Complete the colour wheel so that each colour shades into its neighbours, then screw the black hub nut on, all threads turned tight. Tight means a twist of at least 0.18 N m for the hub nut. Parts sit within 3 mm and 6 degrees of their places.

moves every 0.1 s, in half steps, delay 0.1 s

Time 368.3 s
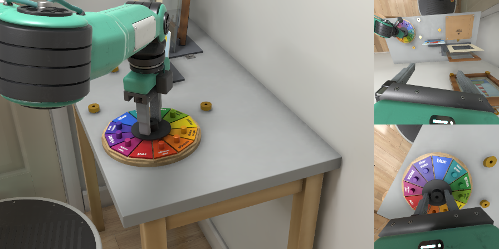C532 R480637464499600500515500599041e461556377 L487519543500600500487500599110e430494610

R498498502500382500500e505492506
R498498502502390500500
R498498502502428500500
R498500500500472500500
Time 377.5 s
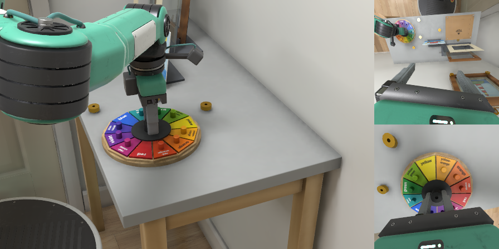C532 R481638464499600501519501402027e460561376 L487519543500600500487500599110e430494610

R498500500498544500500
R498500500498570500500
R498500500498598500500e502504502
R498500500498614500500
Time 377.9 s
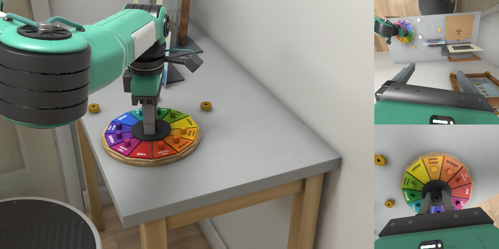C532 R481638464500600501475501403027e460562375 L487519543500600500487500599110e430494610

R498500500496618500500
R498500500498620500500e505508508
R498500500498612500500
R498500500498572500500
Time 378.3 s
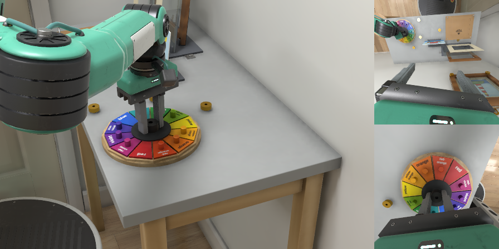C532 R481638464500600500411500455027e460563375 L487519543500600500487500599110e430494610

hold
hold
hold
R498498500498452500514e505492506 Le504502496
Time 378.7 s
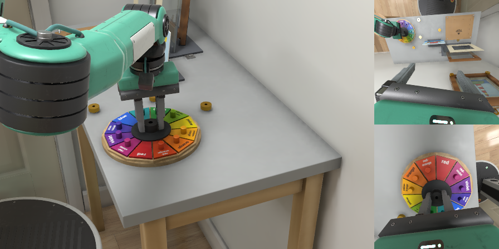C532 R481638464500600500403500475027e460564375 L487519543500600500487500599110e430494610

R498496500498404500500
R498496502500382502500
R496496502500382502500e505490506
R498498500500382500500
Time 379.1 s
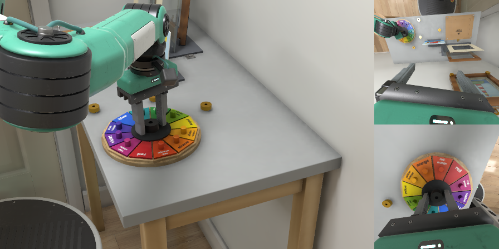C532 R481638464499600500438500421041e460562376 L487519543500600500487500599110e430494610

R498498500500380500500
R498498500500380500500e502494502
R498498502502382500500
R498498502502382500500e502490504
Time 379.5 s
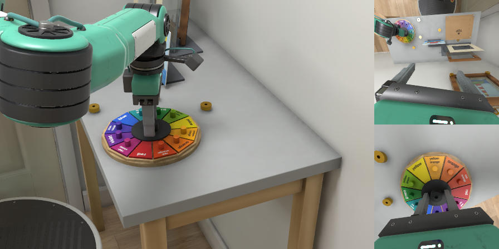C532 R481638464500600499520500402041e461561376 L487519543500600500487500599110e430494610

R498498500500382500500
R498498500500380500500
R498500500500380500500e502492502
R498498500500382500500
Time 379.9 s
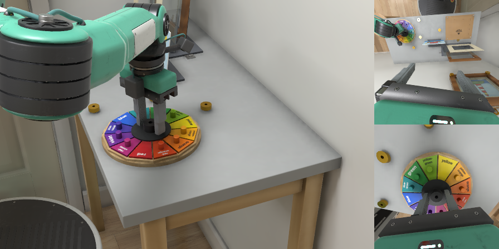C532 R480638464500600500587500451041e461559376 L487519543500600500487500599110e430494610

R498498502500382500500
R498498502500382502500e505496506
R498498500500382502500
R498498500502382500500
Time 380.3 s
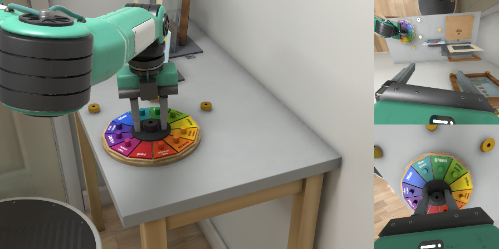C532 R481638464500600499594501534041e461558377 L487519543500600500487500599110e430494610

R498500500502380500500e500494502
R498498502500380500500
R498498502500382500500
R498498500500382502500e502492502
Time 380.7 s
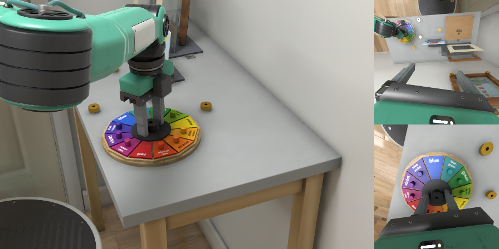C532 R480638464500600500535500594041e461557377 L487519543500600500487500599110e430494610

R498498500500382502500
R498498502500382500500
R498498502500388500500e505496506
R498498500500428500500
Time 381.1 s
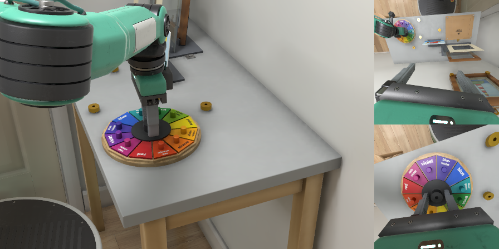C532 R480638464499600500453500588041e461556377 L487519543500600500487500599110e430494610

hold
R498500500500496500500
hold
hold
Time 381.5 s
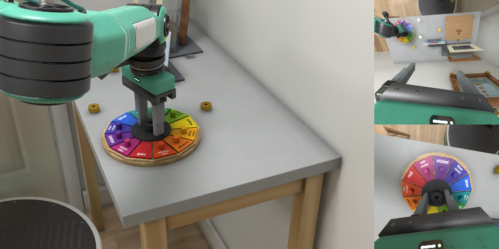C532 R481638464499600500435500576041e461556377 L487519543500600500487500599110e430494610

R498498502500544500460
R498500500500588498500
R498504500498608498500e502506500
R498506500498608500500
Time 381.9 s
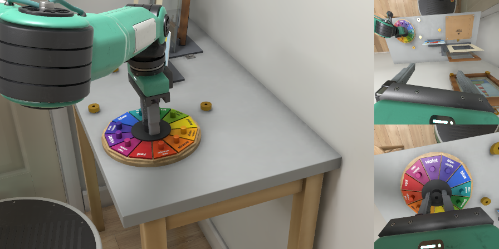C532 R481639464500600500479500598027e461557377 L487519543500600500487500599110e430494610

R498508500500608500500
R498510500500608500500e502508502
R498512500498610500500e504506502
R498512500498610500500e504510504
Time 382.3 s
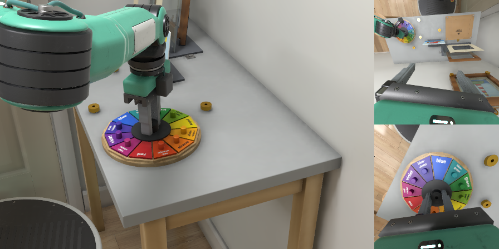C532 R481639464500600500555500584027e461557377 L486519543500600500487500599110e430494610

R498512500498608500500e504512504
R498512500498608500500e502514500
R498512500498610500500e502514500
R498512500498610500500e502514500
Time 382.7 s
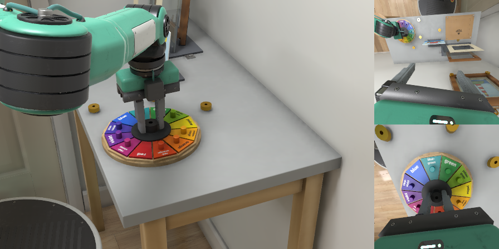C532 R481639464500600500598500520027e461559376 L487519543500600500487500599110e430495609

R498512500498608500500e504508504
R498512500498608500500e504510504
R498512500498608500500e502514500
R498512500498604500500e502514500
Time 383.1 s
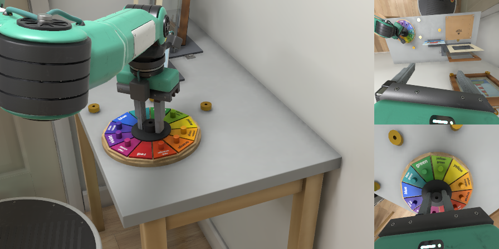C532 R481639464500600500584500445027e461560376 L487519543500600500487500599110e430495609

R498512500498582500500e504508504
R498512500498556500500
R498512500498542500500
R498512500498540500500
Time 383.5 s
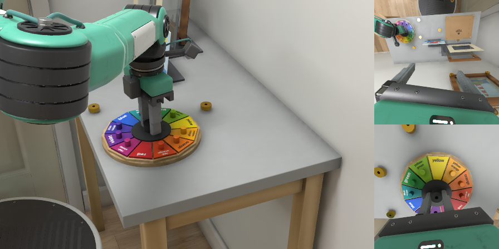C532 R481639464500600500549500413027e461561376 L486519543500600500487500599110e430494610

R498512500498540500500
R498512500498538500500
R498510500500538500500
R498510500500538500500
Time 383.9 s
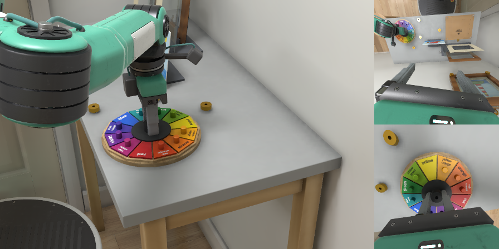C532 R481639464500600500519500402027e460562376 L487519543500600500487500599110e430494610

R498510500500540500500
R498510500500540500500
R498510500498540500500e505504506
R498510500498538500500e504502504
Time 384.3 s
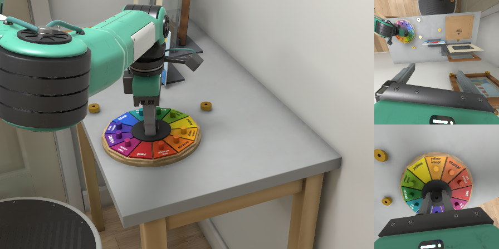C532 R481639464500600500494500400027e460563376 L487519543500600500487500599110e430494610

R498510500500538500500e502504502
R498510500500538500500e502506504
R498510500500540500500e502506502
R498510500500540500500
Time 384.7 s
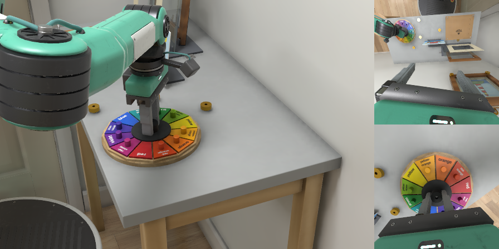C532 R481639464500600500466500406027e460563376 L487519543500600500487500599110e430494609

R498510500498538500500
R498510500498538500500
R498510500500540500500
R498510500500540500500
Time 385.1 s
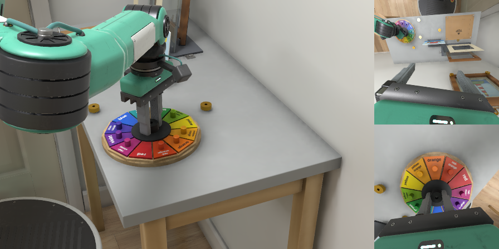C532 R481639464500600500441500419027e460564375 L487519543500600500487500599110e430494609

R498510500498540500500
R498510500498538500500
R498498500500496500500
hold
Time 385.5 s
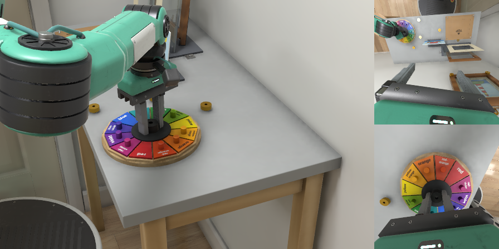C532 R481639464500600500431500427027e460565375 L487519543500600500487500599110e430494609

hold
R498498502
hold
hold
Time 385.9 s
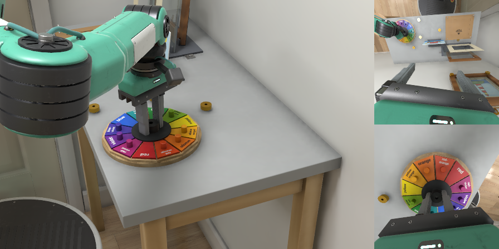C532 R481639464500600500432500427027e460565375 L487519543500600500487500599110e430494609

R498506502
R498512502
R498514502500504500500
R498514502500510500500
R498514500500516500500
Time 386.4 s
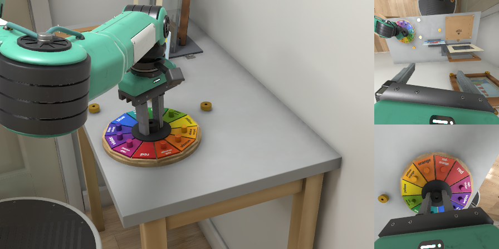C532 R481639464500600500431500427027e460565375 L486519543500600500487500599110e430494609

R498514500500518500500
R498514500500516500500
hold
hold
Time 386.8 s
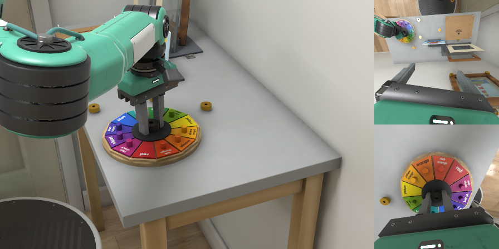C532 R481639464500600500427500432027e460565375 L487519544500600500487500599110e430494609

R498506500
R498500500
R498498498
hold
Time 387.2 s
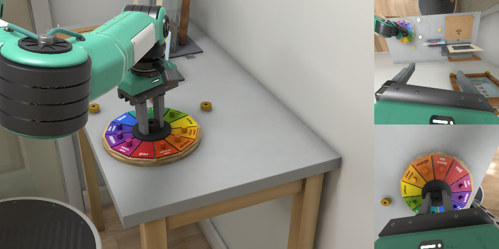C532 R481639464500600500425500434027e460565375 L487519543500600500487500599110e430494609

hold
hold
R496498502500500500528
hold
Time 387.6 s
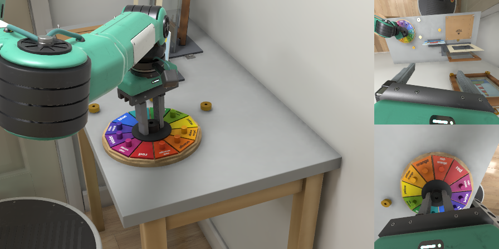C532 R481639464500600500425500434035e460565375 L487519543500600500487500599110e430494609

R498498500
hold
hold
R498488502
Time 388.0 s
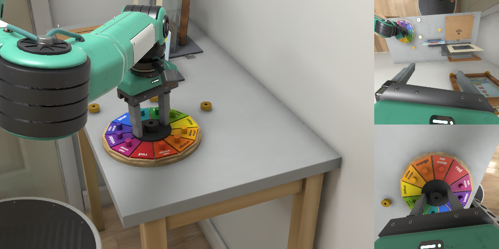C532 R481639464500600500425500434055e460565375 L487519543500600500487500599110e430494609

R496474502e502484504 Le504502498
R494450499e496474496
R491426493e489468493
R484406484e478462482
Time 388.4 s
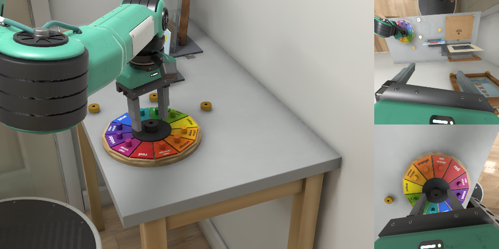C532 R480632464500600500425500434055e458560374 L487519543500600500487500599110e430495609

R477394474e467460471
R470396467e461464470
R466404463500498502500e457470468
R470426467
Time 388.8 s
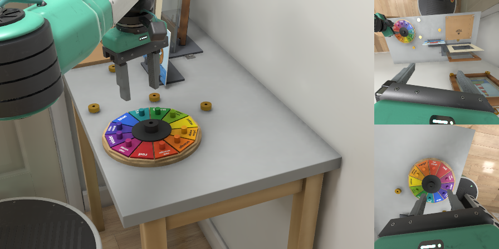C532 R476611458501600500425501434055e450553367 L487519543500600500487500599110e430494609

R477448474
R487474487
R496490496
R498498500
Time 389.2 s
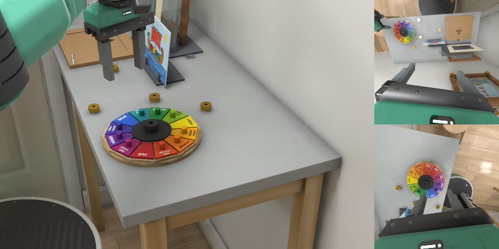C532 R472601453500600500425500434055e446551364 L487519543500600500487500599110e430494609

hold
hold
hold
hold
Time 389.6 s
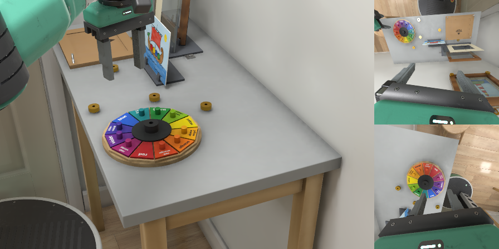C532 R472601453500600500425500434055e446551364 L487519543500600500487500599110e430494609

hold
hold
hold
hold
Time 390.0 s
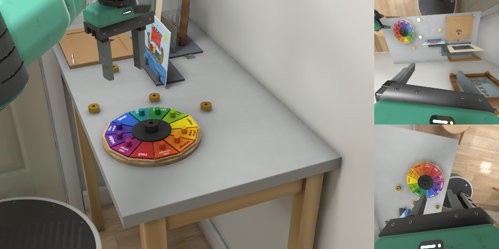C532 R472601453500600500425500434055e446551364 L487519543500600500487500599110e430494609

hold
hold
hold
hold
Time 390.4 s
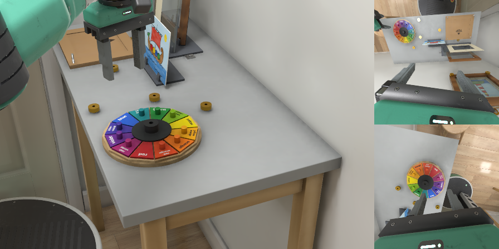C532 R472601453500600500425500434055e446551364 L487519543500600500487500599110e430494609

done
